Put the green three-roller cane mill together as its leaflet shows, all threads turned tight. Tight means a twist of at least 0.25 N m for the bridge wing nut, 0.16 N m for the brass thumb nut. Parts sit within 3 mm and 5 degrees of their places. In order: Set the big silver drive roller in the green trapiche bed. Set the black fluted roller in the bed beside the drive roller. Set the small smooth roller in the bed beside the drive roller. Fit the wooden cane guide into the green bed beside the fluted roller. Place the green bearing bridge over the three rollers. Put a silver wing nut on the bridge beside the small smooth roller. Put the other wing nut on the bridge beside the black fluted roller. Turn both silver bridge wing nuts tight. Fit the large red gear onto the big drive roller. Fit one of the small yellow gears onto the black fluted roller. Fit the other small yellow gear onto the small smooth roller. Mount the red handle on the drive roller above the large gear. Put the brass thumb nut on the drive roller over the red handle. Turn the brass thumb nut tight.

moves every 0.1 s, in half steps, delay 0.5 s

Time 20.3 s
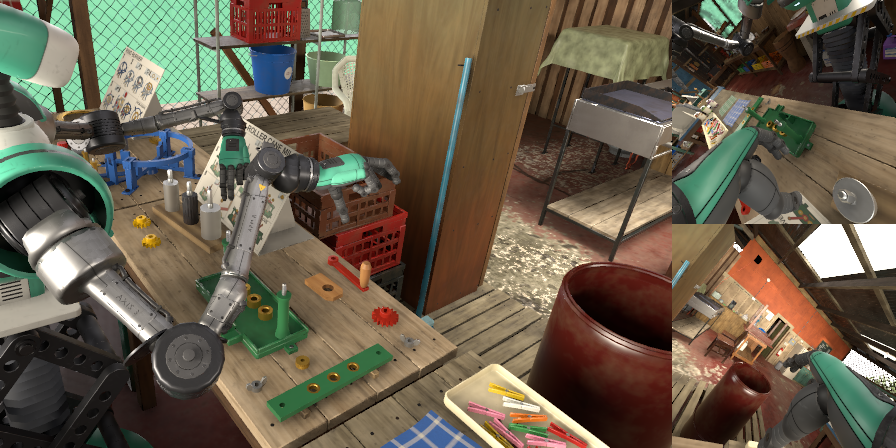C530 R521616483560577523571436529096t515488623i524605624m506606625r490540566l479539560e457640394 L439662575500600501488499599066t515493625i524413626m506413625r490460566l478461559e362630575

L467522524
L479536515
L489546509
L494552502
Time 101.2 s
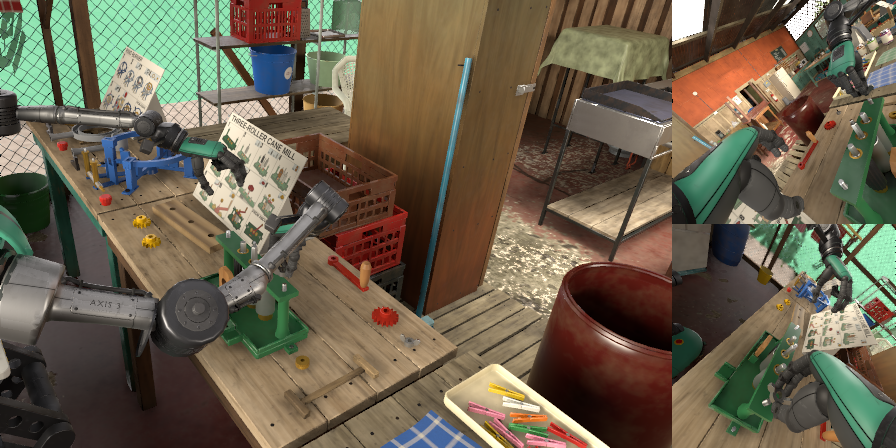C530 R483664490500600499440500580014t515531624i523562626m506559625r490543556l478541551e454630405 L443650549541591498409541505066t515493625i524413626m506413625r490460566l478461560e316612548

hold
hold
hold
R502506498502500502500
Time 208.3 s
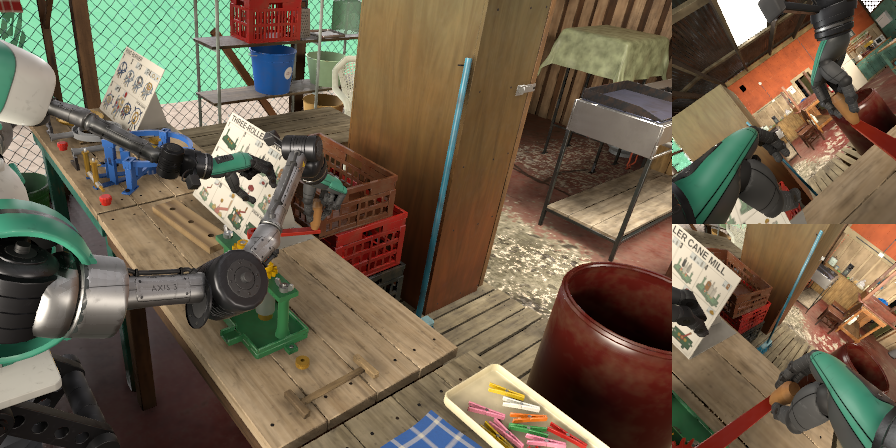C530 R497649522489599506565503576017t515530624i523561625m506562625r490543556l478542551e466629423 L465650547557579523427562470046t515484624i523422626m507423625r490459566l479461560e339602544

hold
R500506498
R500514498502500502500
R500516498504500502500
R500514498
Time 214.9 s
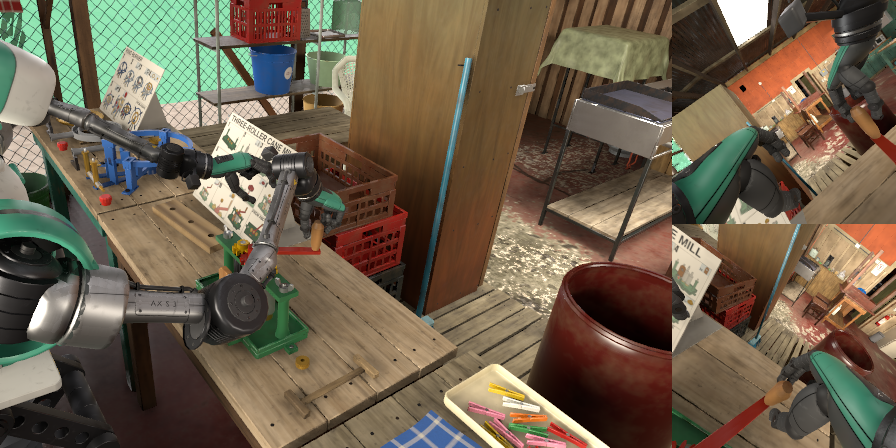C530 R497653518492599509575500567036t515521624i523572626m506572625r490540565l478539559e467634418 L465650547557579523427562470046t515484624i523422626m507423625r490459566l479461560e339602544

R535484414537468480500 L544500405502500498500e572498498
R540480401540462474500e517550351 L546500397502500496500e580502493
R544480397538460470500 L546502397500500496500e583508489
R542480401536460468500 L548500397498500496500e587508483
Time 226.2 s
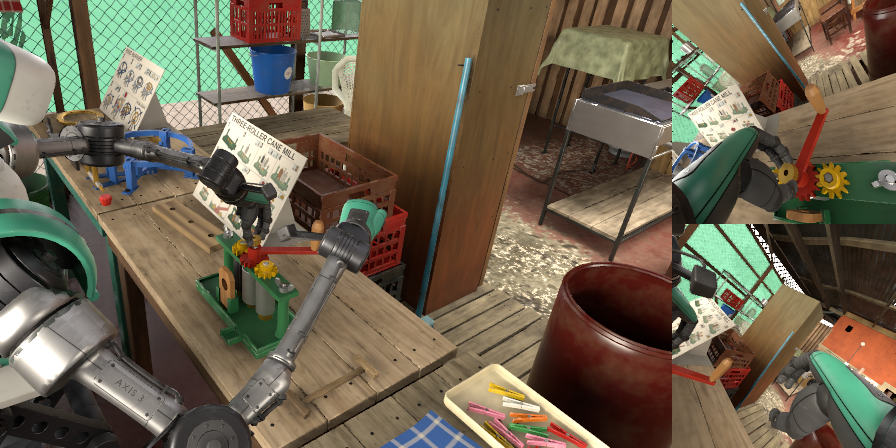C530 R516634477514579560518438577036t515521624i523572626m507572625r490540566l479539560e469644363 L465661511499600500456500410022t515473624i524437625m506436626r490457556l478458551e380620532

L496500496500612498500
L496498496500618498500
L496498494500614498500
L496498494500608496500e455482515
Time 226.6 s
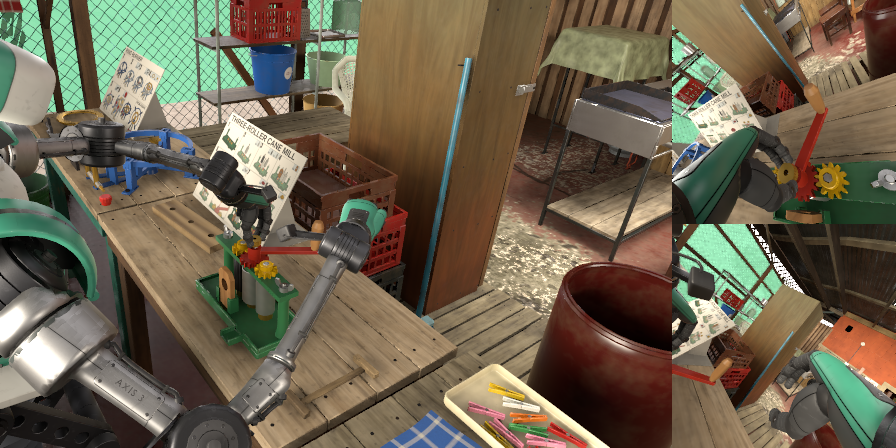C530 R516634477514579560518438577036t515521624i523572626m507572625r490540566l479539560e469644363 L466661511499600501451501413022t515473624i524437625m506436626r490457556l478458551e377620533

L496498496500602496500
L496498498500598498500
L496498498498600498500
L496498498498604498500
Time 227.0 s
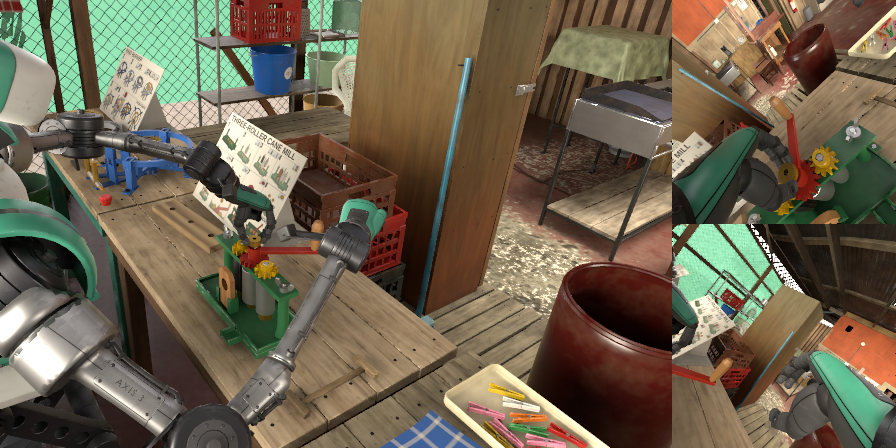C530 R516634478514579560518438577036t515521624i523572626m507572625r490540566l479539560e469644363 L465662511499600502402500481022t515473624i524437625m506435626r490457556l478458551e362618540

L496500498498606498500
L496500498500612498500
L496500498500616500500e600492456
L496502498500618500500e611472445
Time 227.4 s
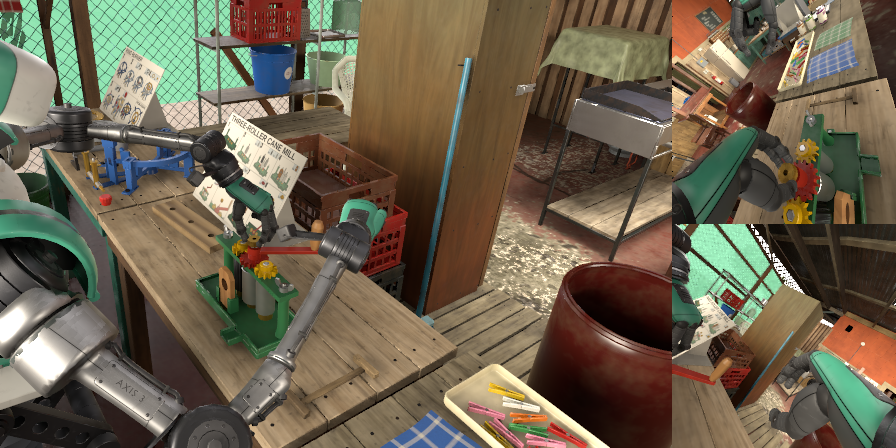C530 R516634477514579560518438577036t515521624i523572626m507572625r490540566l479539560e469644363 L465662511501600502409500542022t515473624i524437625m506435626r490457556l478458551e361617540

L496502498502608500500
L496500498502568500500
hold
Lt503480495i498507498m501508497
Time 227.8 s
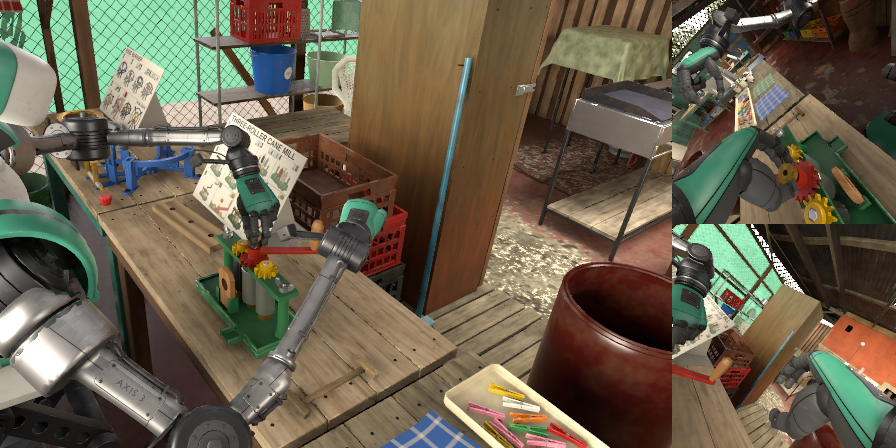C530 R516634478514579560518438577036t515521624i523572626m507572625r490540566l479539560e469644363 L464662511502600499474502597021t514473624i524438625m506435626r490457556l478458551e377619534

hold
L498502498t502486497i499505499m500505498
L500504498502502502500t500496499i500501499m499502499
L504504498504492502500t499500500i501499500m499500500
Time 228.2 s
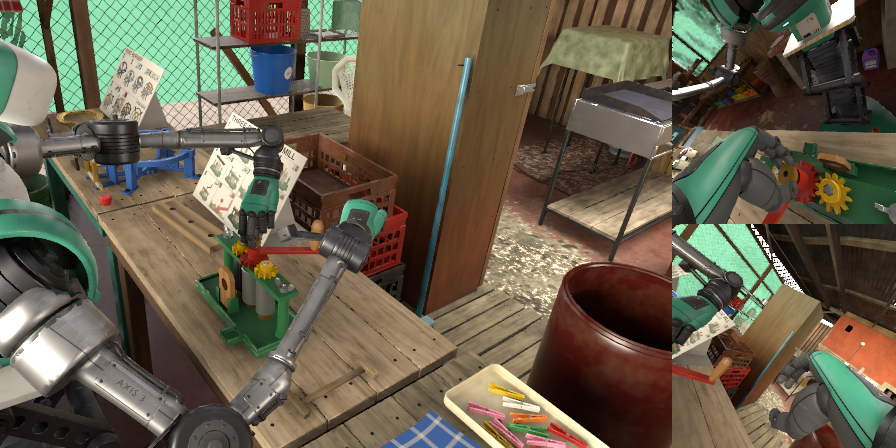C530 R516634477514579560518438577036t515521624i523572626m507572625r490540566l479539560e469644363 L464661511501600498524502597022t515475624i524439625m506437625r490457556l478458551e391615525

L504504500504448504500t500501500i500498500m500498500
L502502502502404502500t500501500i500497500m500497500e411514559
L498500504500384500500t500501500i500497500m500496500
L496496502500382500500t501503500i500496500m500496500
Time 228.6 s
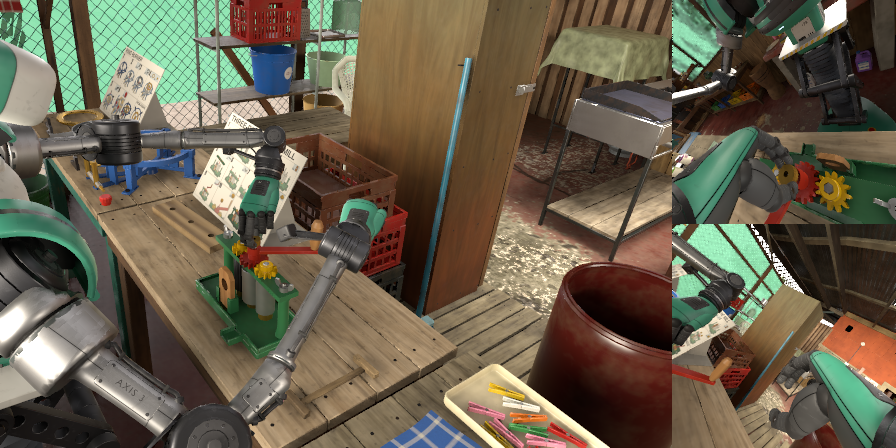C530 R516634477514579560518438577036t515521624i523572626m507572625r490540566l479539560e469644363 L464661511501600498525502597022t515475625i523439625m506437625r490457556l478458551e392615524

L498498500498384500500t500502500e400494542
L500496498498388498500t500500499i500497500m500497500r500501501l500501501
L500496498500396498500t500499500i500498500m500498500
L500496498500402498500m500498500r500501502
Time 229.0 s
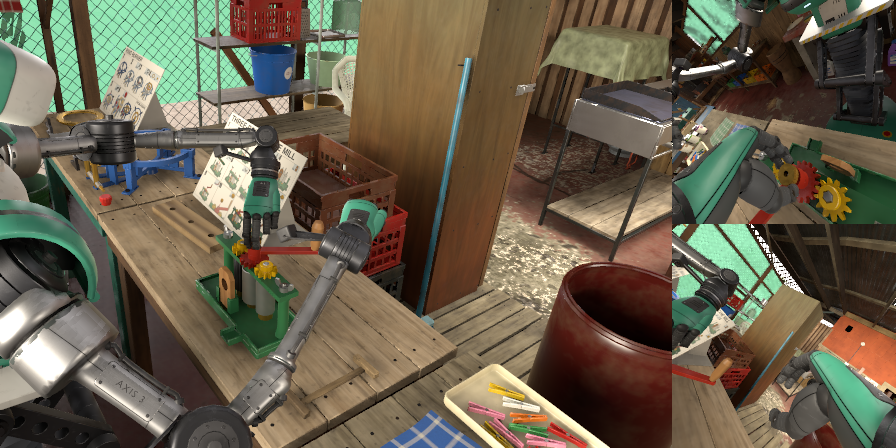C530 R516634477514579560518438577036t515521624i523572626m507572625r490540566l479539560e469644363 L465662511500600501482499598027t514478625i524436625m506435625r490457556l478458551e378617533

L500498500500404498500t500499500i500498500l501502503e482504503
L500500500500398498500r500502506l501502505e502528496
L500500500500392500500t500499500
L502500500500388500500r500501504l500500503
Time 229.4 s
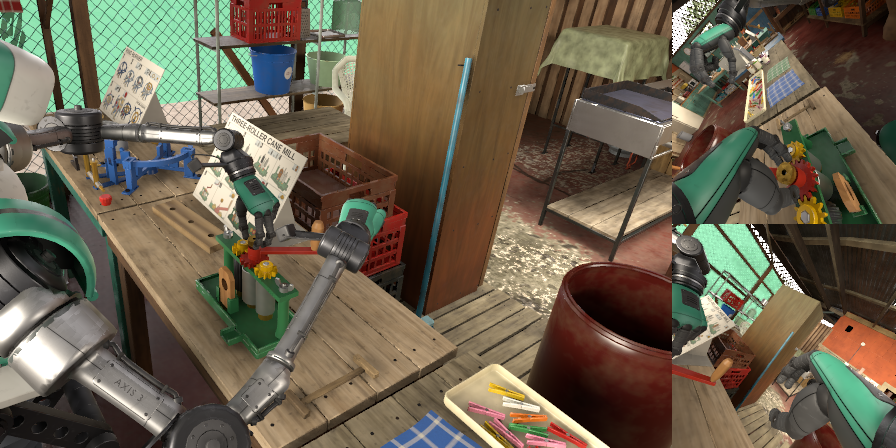C530 R516634477514579560518438577036t515521624i523572626m507572625r490540566l479539560e469644363 L464662511499600500417499556033t515479624i524432625m506431625r490457556l478458551e362615541

L502498500500384500500t500496500i500502501m501501500r500500505l500500504
L502500500502382502500t500495500i500503501
L500500500502394502500t500495500i500504500
L500500498502438502500t500495500i500500499
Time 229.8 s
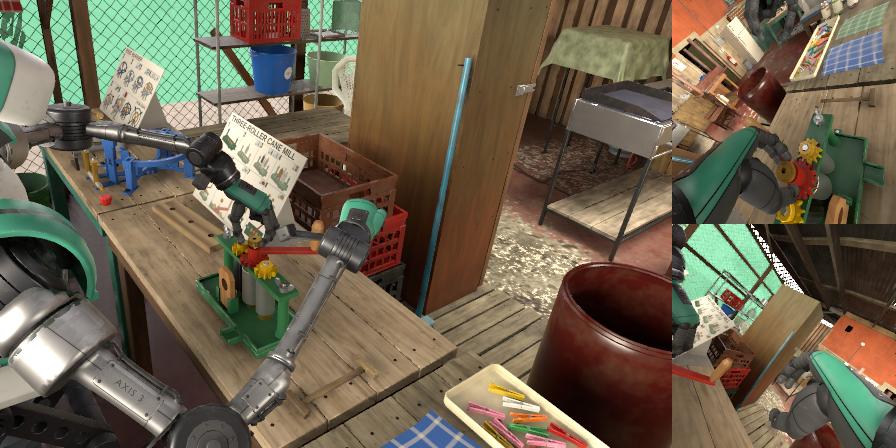C530 R516634477514579560518438577036t515521624i523572626m507572625r490540566l479539560e469644363 L464662511499600500401499488034t515478624i524430625m506429626r490459560l479461555e361617540

L498500500502490502500t500499500i499503500m500501500
L498498502502546502500t500495499i499506499m499504499r500500499l501500499e465486520
L496498502502584500500t501489497i499509499m499507498r500500497l501500497
L496498500502602500500t501486495i499510497m499508497
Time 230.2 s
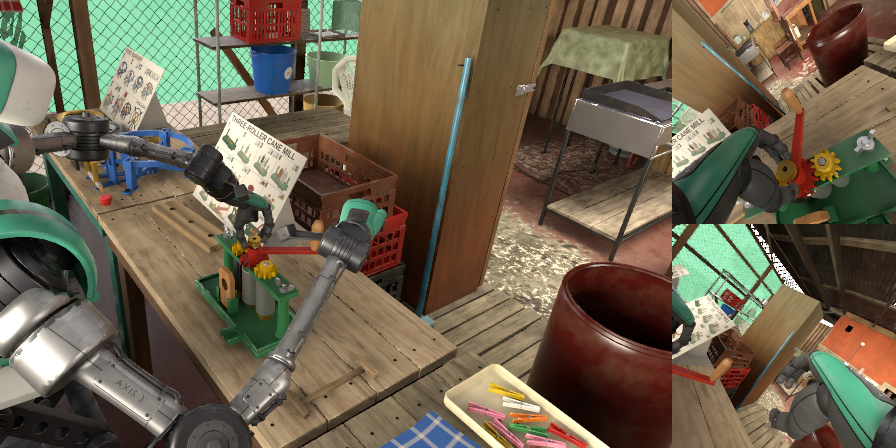C530 R516634477514579560518438577036t515521624i523572626m507572625r490540566l479539560e469644363 L465662511500600499440500420029t515474624i524431626m507429626r490460566l478461559e376621534

L498498498500608498500t501485495i499510497r500500497
L500496498500608498500t500484495i498511497m500507498r500500497l501500498e437488520
L500496498500606498500m500507497l501500498
L500496498500604498500r500500497l500500498
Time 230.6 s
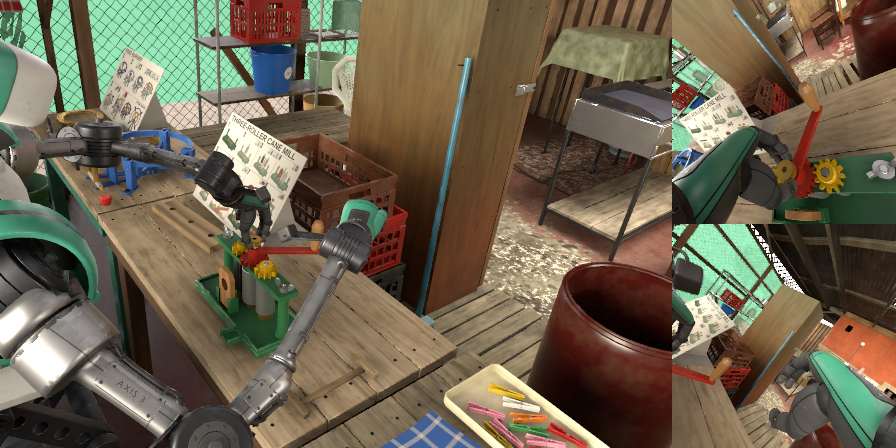C530 R516634477514579560518438577036t515521624i523572626m507572625r490540566l479539560e469644363 L465662511500600500438500422025t515471624i524433626m506431625r490459566l479461559e372619536

L500496500498602496500r500500497l500500498
L500496500498600496500
L502496500500602496500t502484495m501507498r500499497l500499498
L502498498500604498500
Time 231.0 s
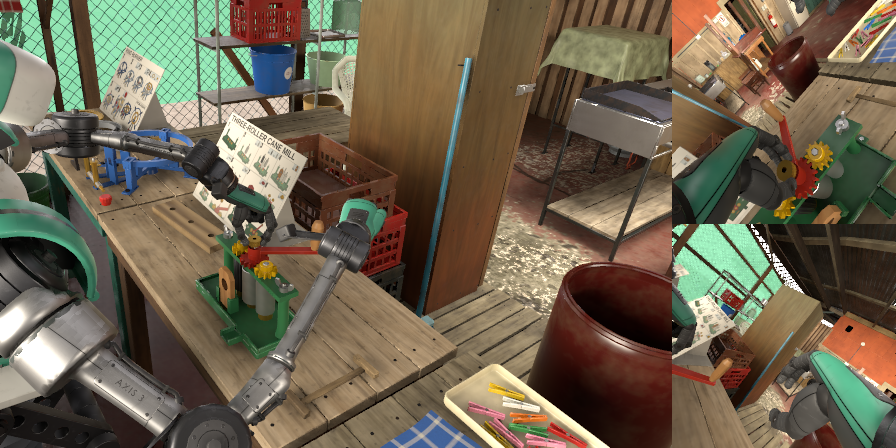C530 R516633478514579560518438577036t515521624i523572626m507572625r490540566l479539560e469644363 L464663511499600501400499494022t515470624i524434625m505432625r490460562l479461556e361617540

L502498496500604498500
L500498496500606498500r499499499l500499499
L500498494500600500500t501487496i499507498m500504498e594484456
L500498494500566500500t500495499i500502500m500501500r500500499
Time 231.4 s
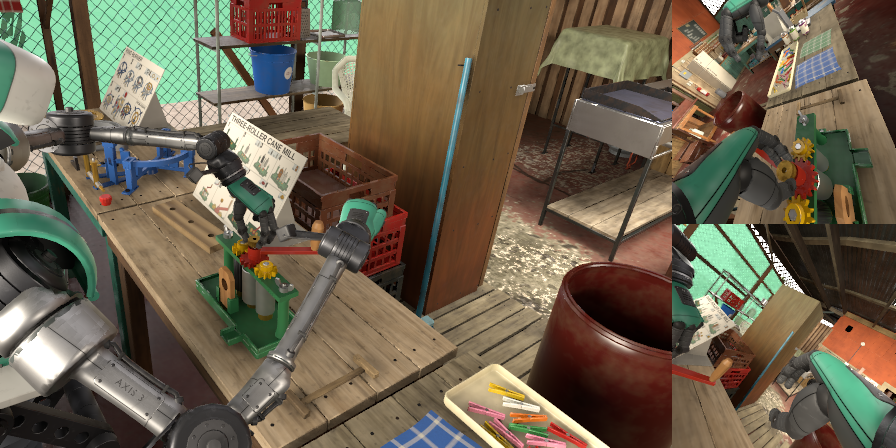C530 R516634478514579560518438577036t515521624i523572626m507572625r490540566l479539560e469644363 L464663511499600500416499554022t514470624i523434625m505433624r491460559l479461554e364619539

L500498494500522500500t500499500i500499500m500499500r501501500l500501501
L498498496502464502500t499500500i500498500m500498500
L498498498502420504500t499500499i500497500m500497500
L498500498500398502500t500500499i500496500m500496500e406504544
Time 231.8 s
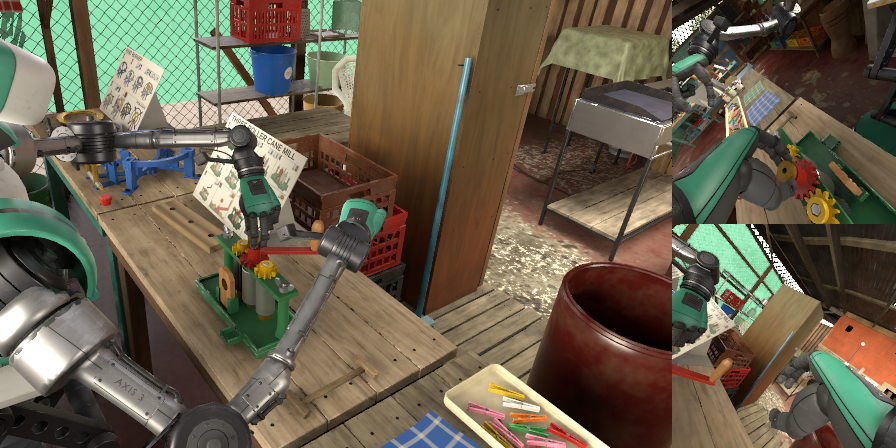C530 R516634478514579560518438577036t515521624i523572626m507572625r490540566l479539560e469644363 L465662511501600500474501597022t515471624i523435625m506433625r490458557l479459552e380620532

L498498498500394500500
L498498498500394500500i500498500m500500501
L498498498500396500500m500501500
L498500498500400500500t500501500i500499500r500500501l501500501
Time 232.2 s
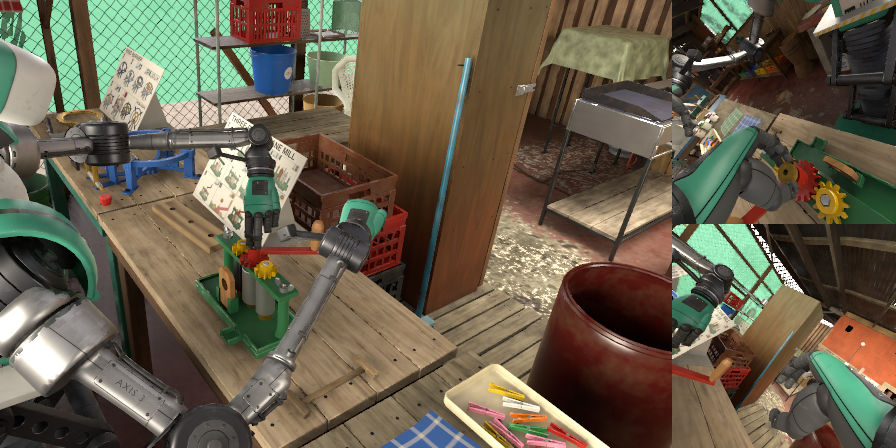C530 R516634477514579560518438577036t515521624i523572626m507572625r490540566l479539560e469644363 L465662511500600500476500597027t514475625i523434625m506432624r491459557l478460553e377620534

L500500498500400498500r499500504l501501504e480506503
L500500500500398500500r499501503
L500500500500396500500r500501503l500500503
L500500500500394500500r500500502
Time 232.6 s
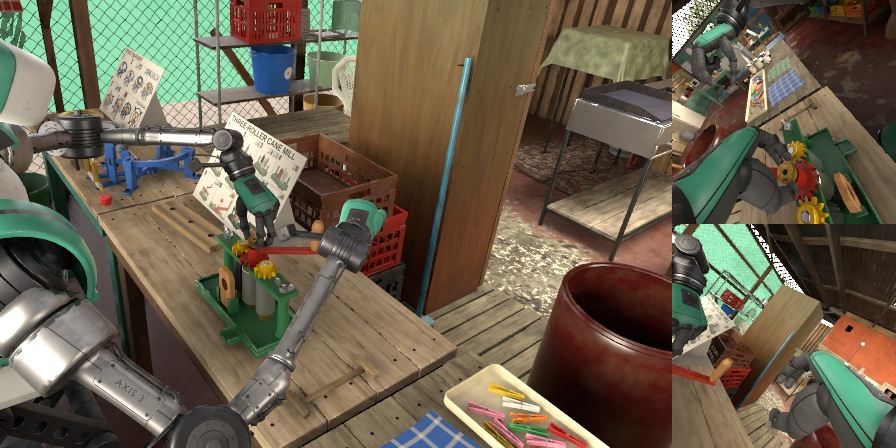C530 R516633477514579560518438577036t515521624i523572626m507572625r490540566l479539560e469644363 L465662511499600500417499555030t515475624i523430625m506429625r491459557l478460553e362618540

L500502498500394500500t500500501i500502500m500500501r500500505l500500503
L500502500500394502500t500497501i500505500m500499501
L500502500502396504500e584508463
L500500500502428504500t500495500i500500499
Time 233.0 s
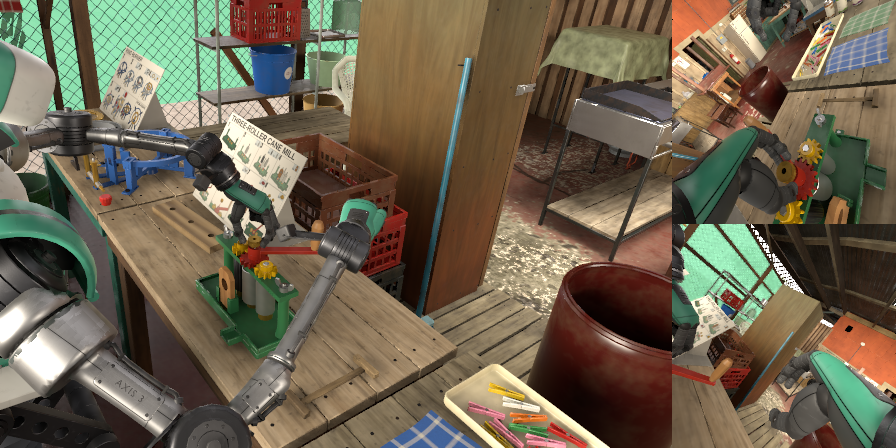C530 R516634477514579560518438577036t515521624i523572626m507572625r490540566l479539560e469644363 L464662511499600500401499487031t515476624i523430625m506430625r490460561l479461556e362619540

L498498498502472502500t500498499i500502499m500502499
L496498500502526502500t501493498i499505499m500505499r500499499l500500499
L496498500502572500500t501488497i499508499m500507498r500500497l501500497
L498498500502598500500t501491498i499507499e424488535
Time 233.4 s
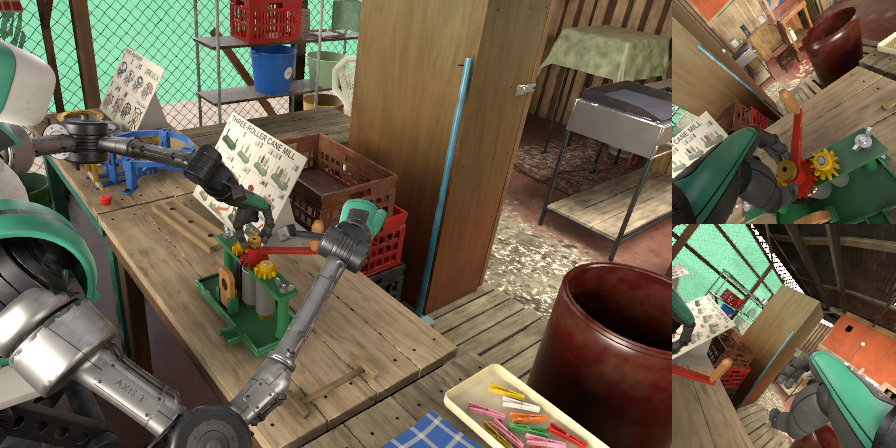C530 R516634477514579560518438577036t515521624i523572626m507572625r490540566l479539560e469644363 L465662511501600499444499417029t515474625i524432626m506429626r490460565l479461559e375622534

L498498500502606498500t500489497i499508498r500500497
L498498500500606498500t500488496i499509498m500506498r500500497l501500498
L500498498500606498500t501486495m500507497l500500498
L500498498500606498500t501484495i499510497m500508497r500500497l500500498
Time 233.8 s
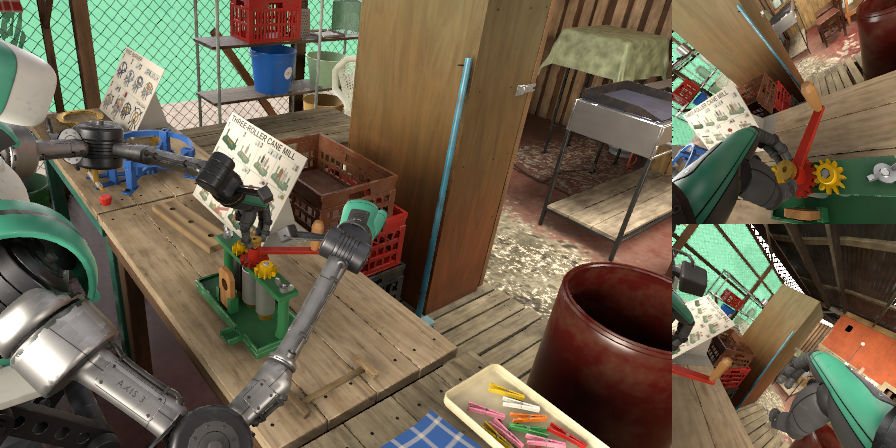C530 R516634477514579560518438577036t515521624i523572626m507572625r490540566l479539560e469644363 L465662511500600500436500423024t516470624i524432625m506431625r490460564l479461558e374621535

L500496500500604498500r500500497l500500498
L500498500500602498500t502484495l500499498
L500498498500604498500r500499498l500499498
L500498498498604498500
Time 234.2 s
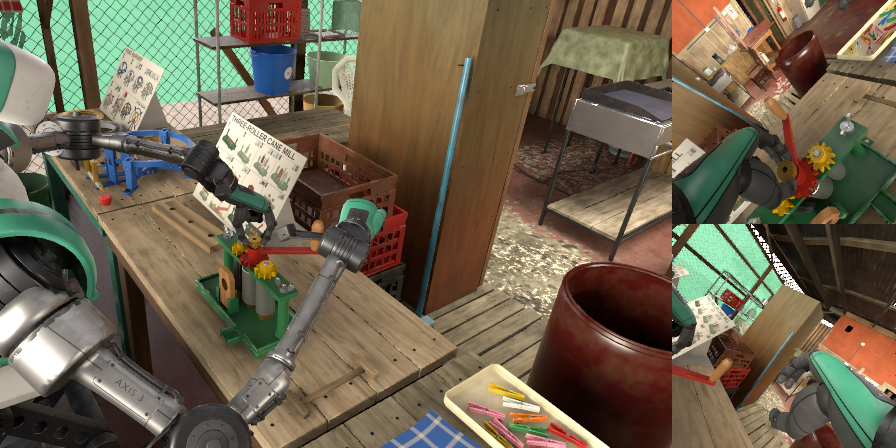C530 R516634477514579560518438577036t515521624i523572626m507572625r490540566l479539560e469644363 L464663511499600501401499487022t515470623i524433625m506431625r490460561l479461555e361620540

L502498496498606498500e575504473
L502498496500606498500r499499499l500499499
L500500494500606498500
L500498494500578500500
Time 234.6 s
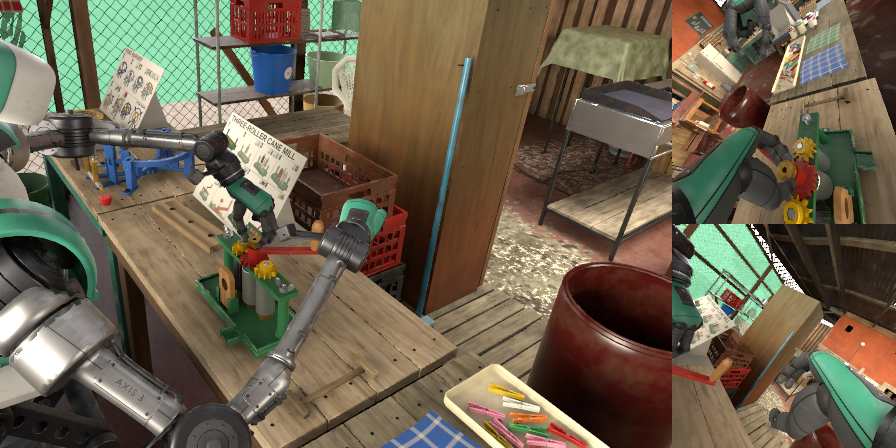C530 R516634478514579560518438577036t515521624i523572626m507572625r490540566l479539560e469644363 L464663511499600501418499557022t514470624i524434625m506432625r491460558l479460553e363621539

L500498492t502482495i499508498m500506498r500499499l500499499
hold
L498498494500502500500
hold
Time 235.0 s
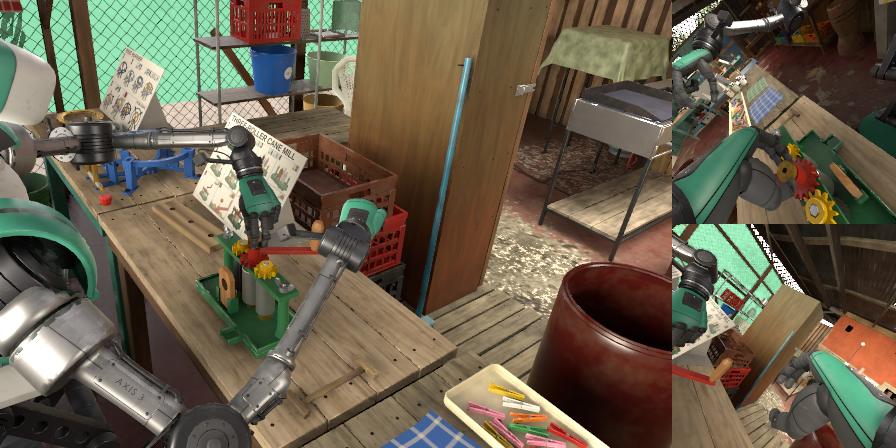C530 R516634478514579560518438577036t515521624i523572626m507572625r490540566l479539560e469644363 L465663512501600500478500597022t515471624i524434625m506433625r490459557l478459552e379621532

hold
R489514511500494500500i500498500m500499500 Lt502482495i499505499m500504499r500499500
R473530526500488500500t500506500i500493500m500493500 L498500494502494502500t501492498i499502499m500502499
R459546545502478500500t500511500i500487500m500488500 L498500496502460502500t500500499i500499500m500499500r500501500e459502524
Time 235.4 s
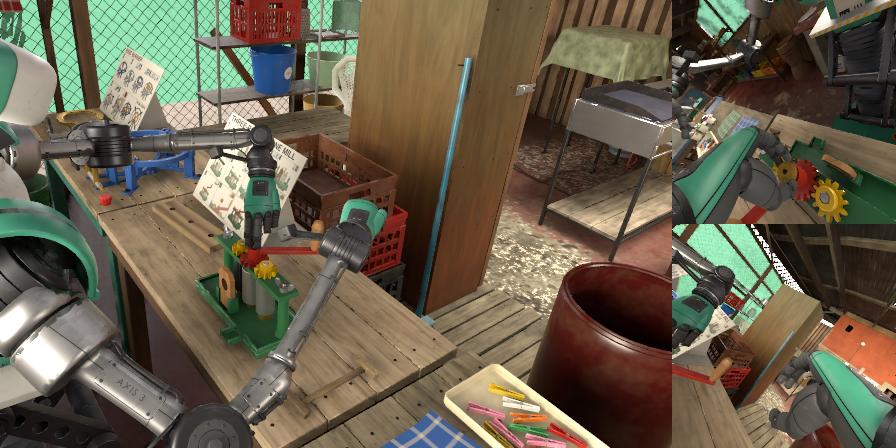C530 R516634478514579560518438577036t515521624i523572626m507572625r490540566l479539560e469644363 L465662511501600499493501600022t515472624i524435625m506434624r490458556l478458551e384620529

R449554555504470500500t500511500m500488500 L498498496502420502500t500501500r500501500
R444558562504468500500t500509500m500495500 L498498498500398502500t501501500i500498500m500497500
R445552559504472500500t500503500m500497500 L498498500500394500500t501501500i500497500m500497500
R459542547504480500500t500503500 L498500498500394500500t501501500e422488529
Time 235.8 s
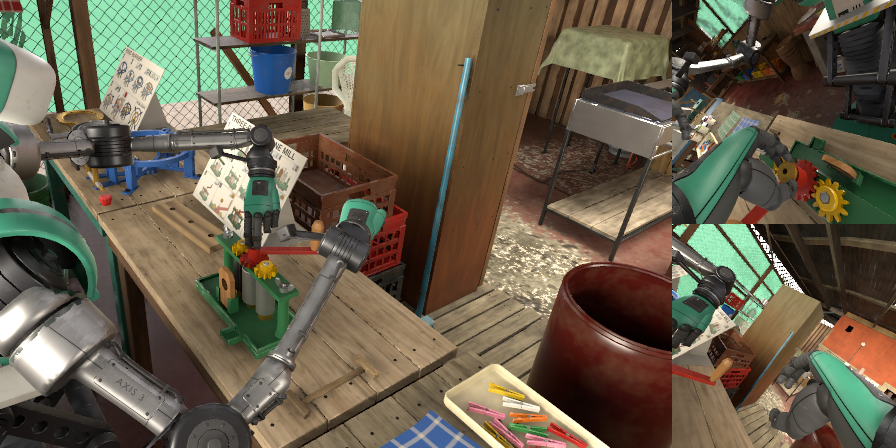C530 R514636479512579560516438577035t515521624i523571626m506572625r490540566l479539560e468645365 L465662511501600499493501600023t515472624i524435625m506434625r490458556l478458551e384620529

R472532532502490500500t501502499i500497499m500497499 L498498498500396498500t500502500i500498500m500499500r500500501l500501501
R487518515t501500500i500499500m500499500 L498498498498398498500i500498500r500502503e457490513
R494506504t500501500 L498500498498400498500r500501506l500501504e480510501
Ri500501500 L500500498500398500500m500499501r500501504l501501503
